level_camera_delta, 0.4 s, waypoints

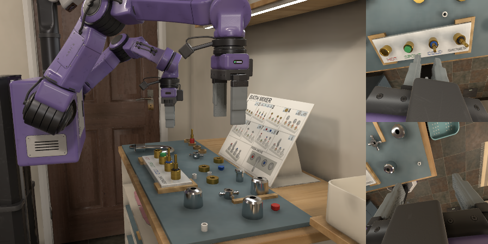R 93 104 672, 0 100 0, 22 0 -98, 94. L -46 199 1102, 1 100 -1, -6 0 -100, 25. Base. Camera 395, 0 17 98, 100 1 0

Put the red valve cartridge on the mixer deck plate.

R500500501500500500500 L525444621501500500509 B500500500
